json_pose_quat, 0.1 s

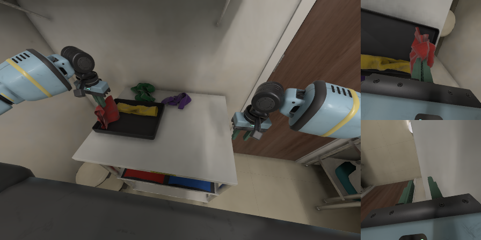R 481 -194 90, -1 0 -100, -4 100 0, 36. L 546 441 132, 1 12 -99, 1 99 12, 3. Base. Head 8 50. Camera 177 11 518, 64 9 -76, 15 -99 0
{"right": {"position": [0.481, -0.194, 0.090], "rotation": [0.003, 0.018, -1.000, -0.002], "gripper": 0.036}, "left": {"position": [0.546, 0.441, 0.132], "rotation": [0.005, 0.004, 0.998, 0.061], "gripper": 0.003}, "base": [0.000, 0.000, 0.000], "head": [0.146, 0.867]}

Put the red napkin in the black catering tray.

{"right": {"position": [0.481, -0.195, 0.090]}, "left": {"position": [0.546, 0.431, 0.123], "rotation": [0.003, 0.004, 0.997, 0.078], "gripper": 0.001}}
